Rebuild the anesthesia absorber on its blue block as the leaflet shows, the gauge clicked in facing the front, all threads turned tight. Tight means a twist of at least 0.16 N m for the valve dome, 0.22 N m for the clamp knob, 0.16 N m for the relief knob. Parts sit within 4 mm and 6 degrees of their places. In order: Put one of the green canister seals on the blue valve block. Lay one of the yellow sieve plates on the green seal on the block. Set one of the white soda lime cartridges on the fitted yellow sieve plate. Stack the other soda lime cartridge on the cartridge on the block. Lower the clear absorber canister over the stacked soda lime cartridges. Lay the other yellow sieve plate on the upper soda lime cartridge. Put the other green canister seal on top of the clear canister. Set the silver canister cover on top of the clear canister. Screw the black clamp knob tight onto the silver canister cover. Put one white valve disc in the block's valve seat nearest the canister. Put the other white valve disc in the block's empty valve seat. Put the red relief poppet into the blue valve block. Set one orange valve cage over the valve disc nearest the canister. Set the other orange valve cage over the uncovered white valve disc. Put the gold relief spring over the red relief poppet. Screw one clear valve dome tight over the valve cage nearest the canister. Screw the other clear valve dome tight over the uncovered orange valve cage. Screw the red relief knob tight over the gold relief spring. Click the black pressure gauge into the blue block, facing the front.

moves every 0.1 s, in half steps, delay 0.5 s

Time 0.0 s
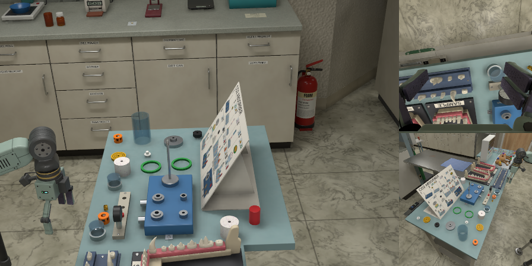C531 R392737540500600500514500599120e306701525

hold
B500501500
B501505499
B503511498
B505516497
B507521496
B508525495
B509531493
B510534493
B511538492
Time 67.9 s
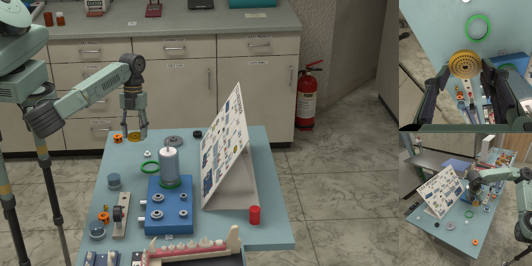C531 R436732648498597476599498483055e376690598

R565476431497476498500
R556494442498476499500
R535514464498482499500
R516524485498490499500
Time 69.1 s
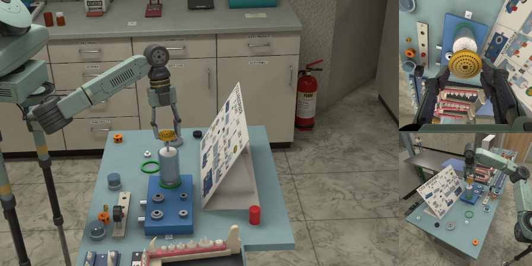C531 R465714616509597477596498527055e381689602

R500508500
R498508499
R498508499
R500508500
R500506500
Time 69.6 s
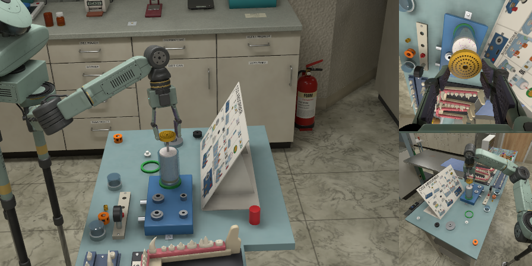C531 R466715616509597477596498527055e381689601

R500504500
hold
hold
R500518500
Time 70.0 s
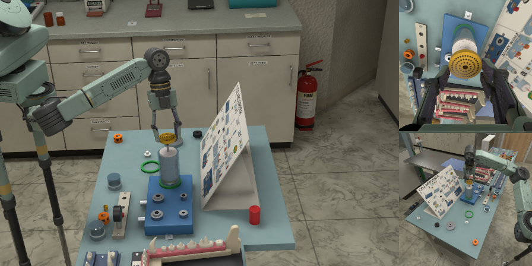C531 R465717616509597477596498527055e381690601

R500536500
R500542500
R500532500
R499526502
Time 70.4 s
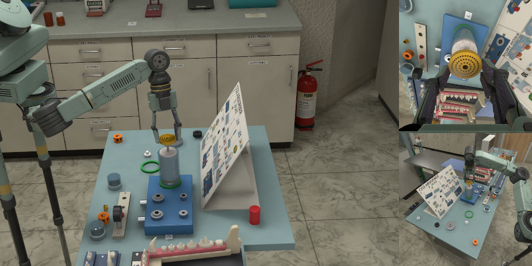C531 R466718616509597477596498527055e381690601

R500522500
R500514500
hold
hold
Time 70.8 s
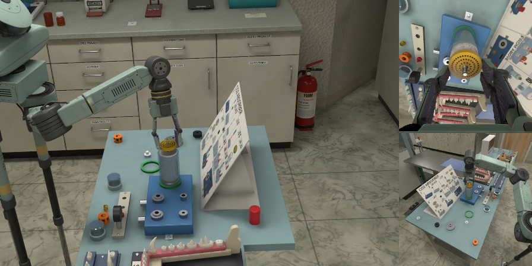C531 R466724616509597477596498527055e380693599

hold
R500500500500498500512
hold
hold
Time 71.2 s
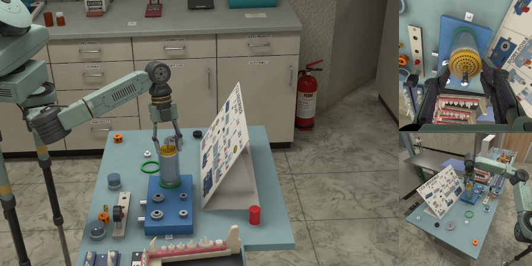C531 R465728616509597477596498527055e380695598

hold
hold
hold
R500490503
R498474506
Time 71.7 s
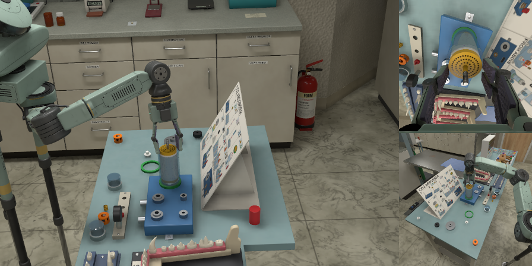C531 R465728616509597477596498528063e380695598

R491458518502500501500
R481452538506500502500
R470478560508500503509
R462524577508500503500
R458564579509500504515
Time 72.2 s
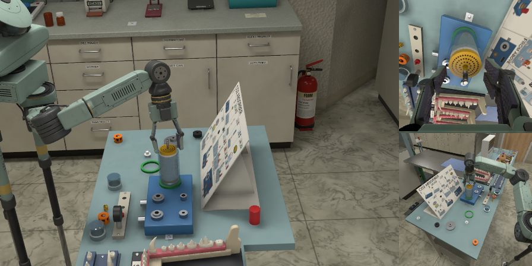C531 R465726616509597477596498528067e380695598

R459586577514500505500e485516486
R464596571515500506500e487518488
R465600566515502506500
R467602563515500506510
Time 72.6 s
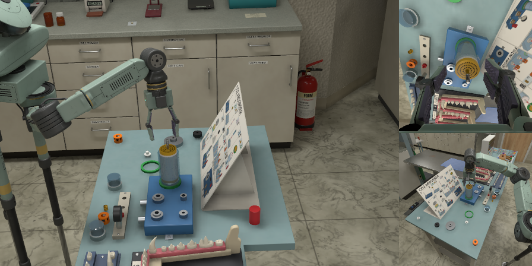C531 R461720626508598481596498528069e380691600

R468598559515500506500
R473590552514500505500
R480576540510500503500
R485562526
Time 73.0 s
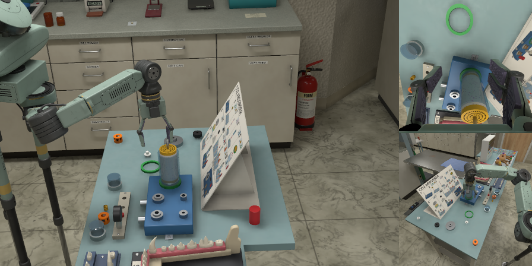C531 R453738641505599489596499528082e378695597

R491544516
R497526508502500501500
hold
hold
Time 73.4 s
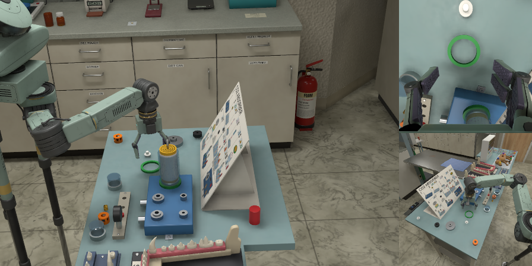C531 R446758653501600498596500528092e379705594

hold
R498510499
R500522497
R500526497
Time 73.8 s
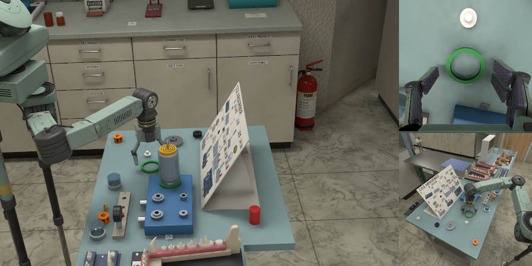C531 R445766656500600500596500528092e380710594

R500522500
hold
hold
R500500500
R500500500500500500476
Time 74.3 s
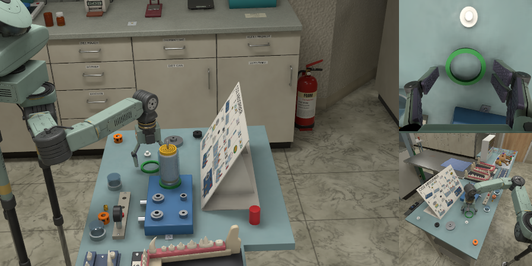C531 R445768656500600500596500528092e380711593

hold
hold
hold
hold
hold
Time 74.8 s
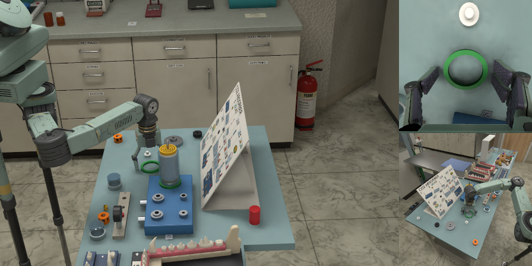C531 R445771656500600500596500528092e380713593

hold
hold
hold
hold
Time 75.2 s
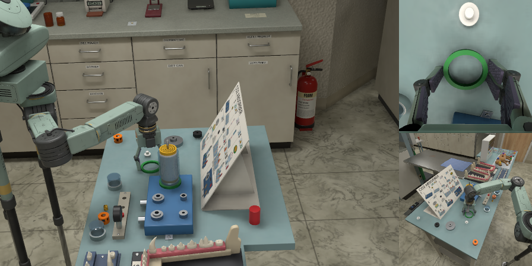C531 R445771656500600500596500528073e380713593

R500482500
R501460496
R505430486
R507408478
R510390470
R512384464
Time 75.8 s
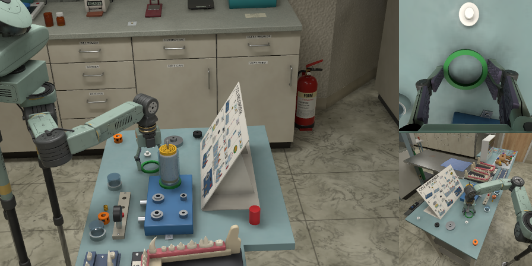C531 R445771656500600500596500528073e380713593

R516386459
R518390453
R524394445
R533404437
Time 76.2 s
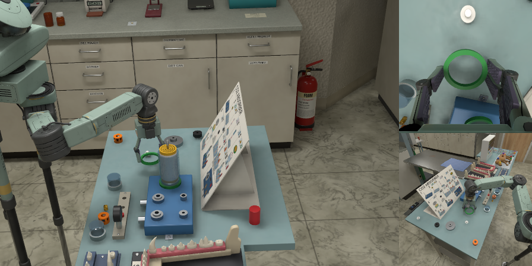C531 R446758653500600500596500528073e378707594

R545418424
R552440414
R558460406
R556484412
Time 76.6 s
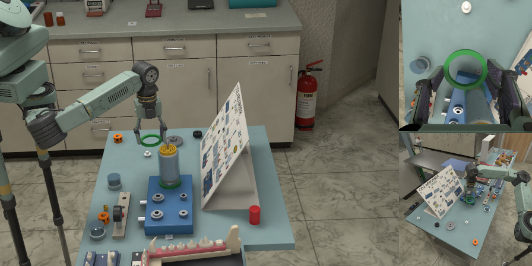C531 R449734645500600500596500528073e377697596

R537522441
R517554475
R505556494
R501542498
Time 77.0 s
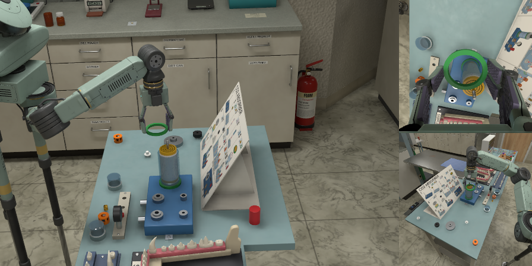C531 R457716630499600501596500528073e380691600

R500520500
R500508500
hold
hold
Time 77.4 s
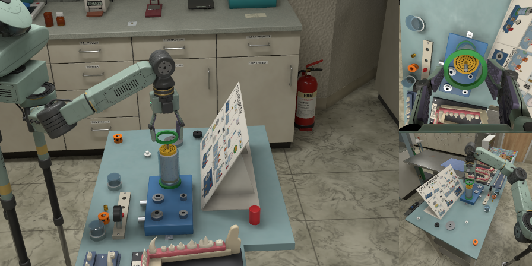C531 R465719617500600500596500528073e384693601

R500508500
R500516500
R500520500
R500518500
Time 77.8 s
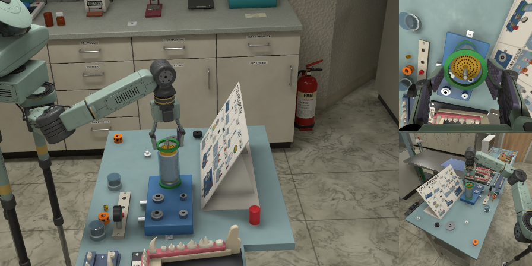C531 R465724617500600500596500528073e383696599

R500518500e495500496
R500518500e491492498
R500512500
hold
hold
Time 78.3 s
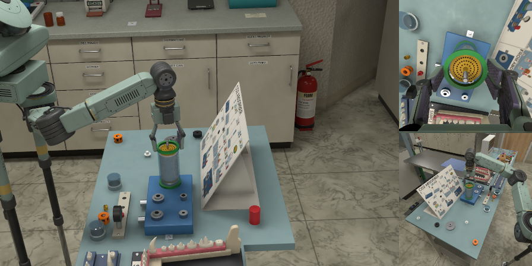C531 R465727617500600500596500528073e382697599

R500500500500500500512
hold
hold
hold
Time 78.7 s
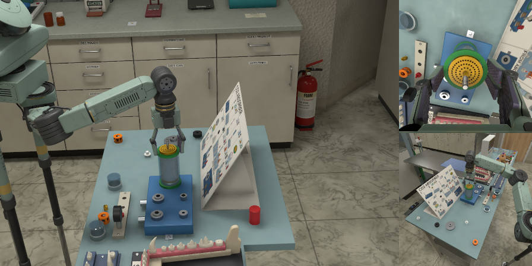C531 R465730617500600500596500528073e381696598

R500496500
R500480500
R500464507
R500470543
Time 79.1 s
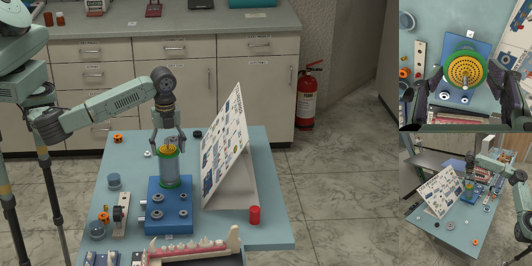C531 R465730617500600500596500528082e381696598

R500492580500500500487
R499516610
R499534620500500500481
R500544626
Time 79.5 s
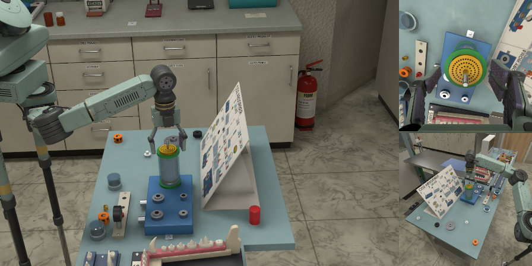C531 R465728617500600500596500528085e381696598

R499548624502500501489
R498546619
R498548622503500500491
R499548624
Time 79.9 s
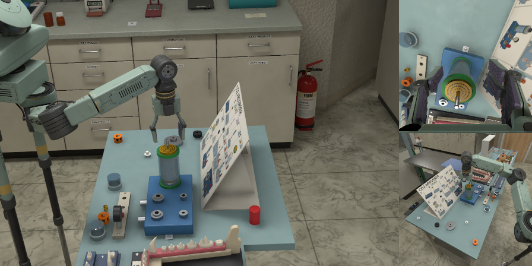C531 R465727634500600499596500528075e385693601

R499550620500500500489
R499554617
R499558610
R500558590
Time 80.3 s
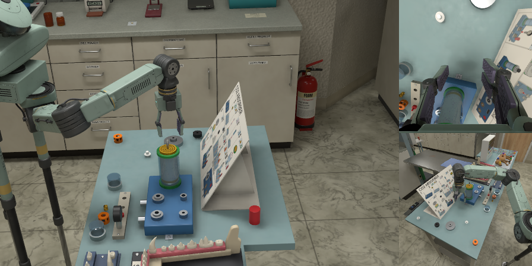C531 R465737660500600499596501528059e393695606

R499556567
R498548539
R500536517
R499518504
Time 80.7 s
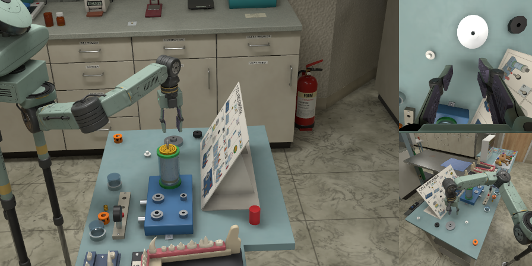C531 R464748685499600499596501528045e406696615

R502506501
hold
hold
R500512500
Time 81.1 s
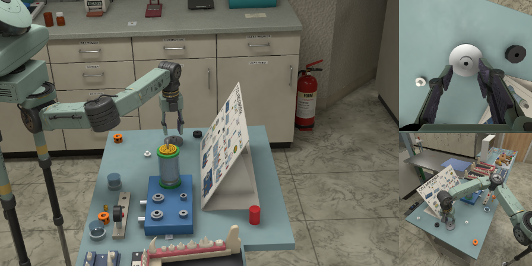C531 R464759698499600499596501528046e414700623

R500524500
R499530502
R500524500
R500514500
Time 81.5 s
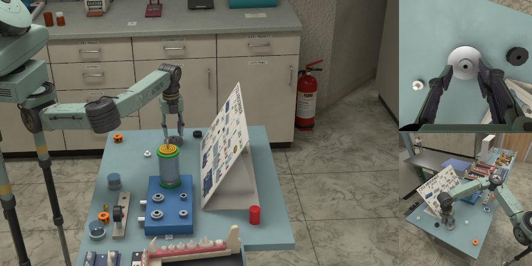C531 R464761698500600499596500528045e415701623

hold
hold
R498500499501500498477
hold
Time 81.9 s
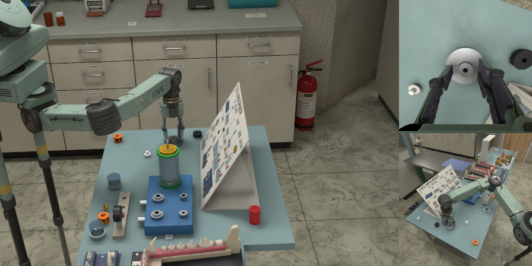C531 R464765698500600500596501528046e415703622

R500500500
hold
hold
hold
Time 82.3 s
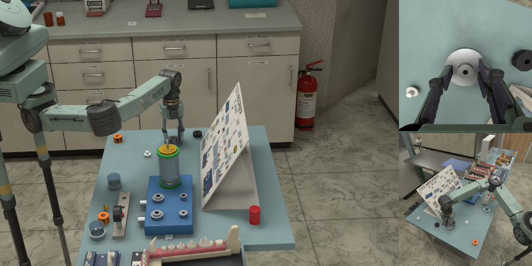C531 R464766698500600500596500528046e415704622

hold
hold
R500480497
R500460487
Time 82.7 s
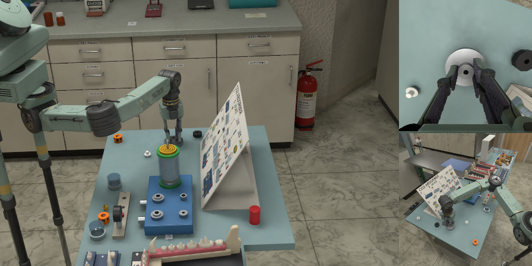C531 R464766698500600500596500528026e415704622

R501436463
R501422438
R502414418
R500416410
R500418407
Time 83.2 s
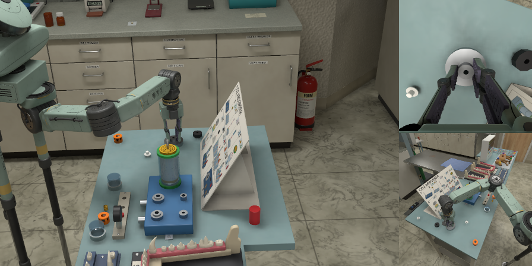C531 R464765698500600500596500528026e415704622

R501416403
R501420406
R502420404
R502420401
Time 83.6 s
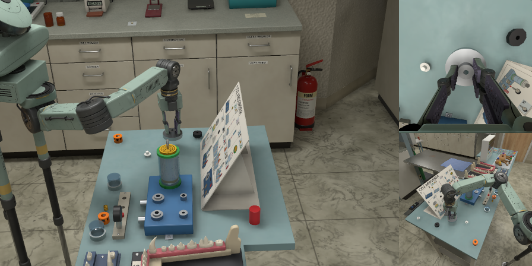C531 R464750686501600500596499528026e407698616

R500424400
R500430397
R501432393
R501444390
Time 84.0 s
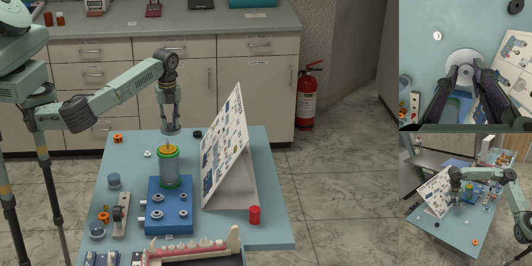C531 R464733667501600501596499528026e397693609

R501456393
R501476403
R501494423
R502514451
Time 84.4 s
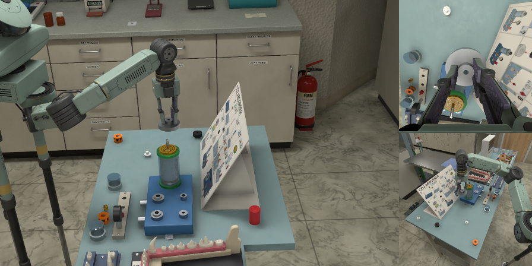C531 R465717646501600501596499528026e389688606

R501522476
R502518494
hold
hold
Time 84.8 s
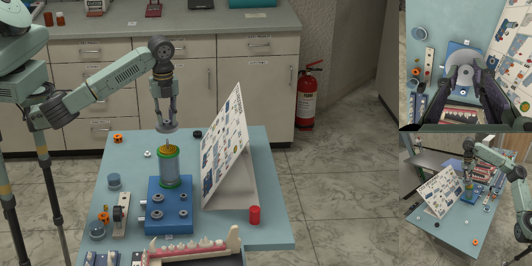C531 R465707624500600501596499528026e385686605

hold
R499500502
R499504502
R499508502
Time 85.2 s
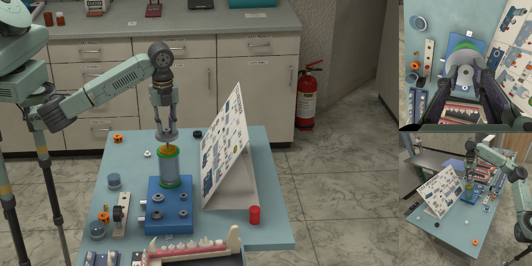C531 R465711617500600500596500528026e384688603

R500510500
R500508500
R500506500
R500508500
R500508500
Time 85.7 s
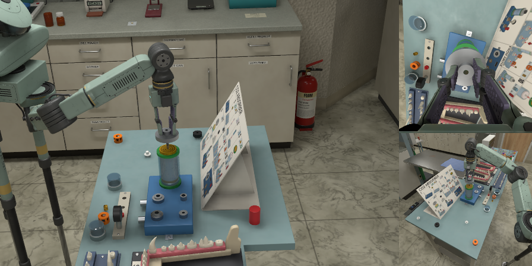C531 R465711617501600500596500528026e384689603

R500508500
hold
hold
hold
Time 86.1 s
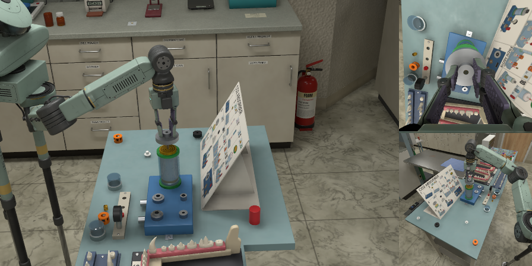C531 R465713617500600500596500528026e384690602

R500516500
R500530500
R500536500
R498528499
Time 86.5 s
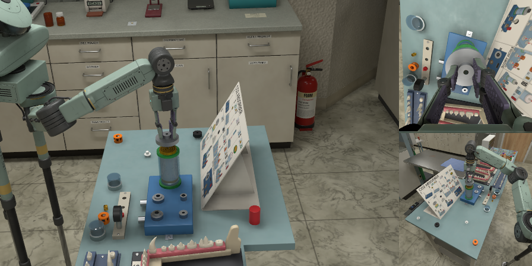C531 R465715617500600500596500528026e384690602

R500524500
R500518500
R499512502
hold
hold
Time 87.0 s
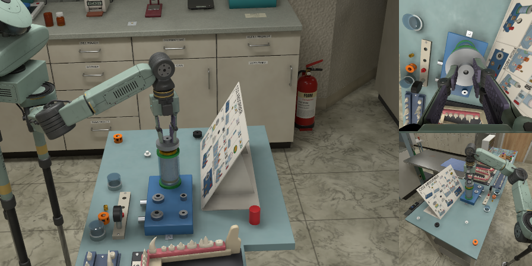C531 R465720617500600500596500528026e383693600

hold
R500500500500500500511
hold
hold
